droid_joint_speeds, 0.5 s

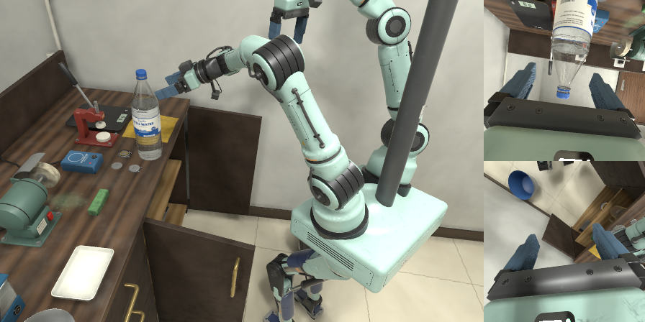R joints -52 27 -2 50 -19 113 42, 296 31 1219, 0 0 -100, 0 100 0, 94. L joints -4 17 8 100 -99 56 106, 517 305 1051, 64 59 -48, -67 74 1, 94. Torso joints 291. Camera -327 770 1548, 55 -54 -63, -65 -76 8

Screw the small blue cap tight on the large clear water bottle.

[0.00, 0.00, 0.00, 0.00, 0.00, 0.00, 0.00, 0.00, 0.05, 0.50, -0.21, 0.33, -1.03, 0.72, 1.09, 0.00, 0.000]
